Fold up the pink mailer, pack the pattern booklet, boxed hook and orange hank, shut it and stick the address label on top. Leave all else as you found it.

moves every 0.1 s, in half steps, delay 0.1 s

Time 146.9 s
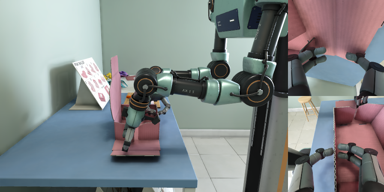C514 R509577477499564423400500501006t500487630i512511630m488510631e589532521 L479582418471594517494516402044t500531630i512470630m488470631e575532407

Rt500504500i500495500m500495500
Rt500499500i500501500m500499500
Rt500506495i500496497m500495496
Rt500513490i500490493m500489492
Rt500517487i500486491m500486490
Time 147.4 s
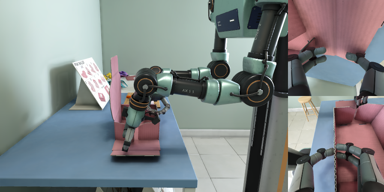C514 R509577477499564423400500501000t500489629i512507630m488507631e589532521 L479582418471594517494516402044t500531630i512470630m488470631e575532407

R502500499
R503508501t500517488i500486492m500485491
R504514500 L502498504
R504514500 L501502520505502502500
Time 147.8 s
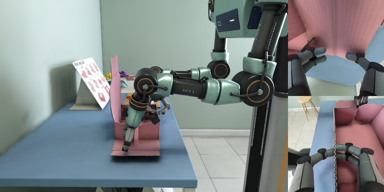C514 R509577477499564423400499501000t500491628i512506629m488506630e589532521 L479582418471594517494516402044t500531630i512470630m488470631e575531407

L499506538511502504500
L499510547513504505500
L499508547513504505500
L499508547516506505500
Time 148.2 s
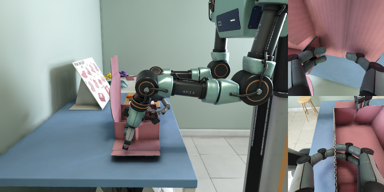C514 R509577477499564423400499501000t500491628i512506629m488506630e589532521 L479584427469592525491524403044t500531630i512470630m488470631e576531411

L497506548518506505500
L495506545517506503500
L493504544517506503500
L488502539513506505500
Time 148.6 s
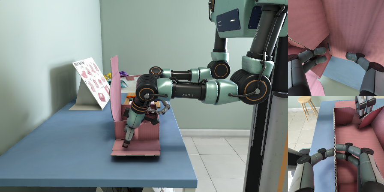C514 R509577477499564423400499501000t500491628i512506629m488506630e589532521 L478585437468587538487535407044t500531630i512470630m488470631e576531413

L486500534511504504500
L482498531508502503500
L482498522504502503500
L496498502501500502500
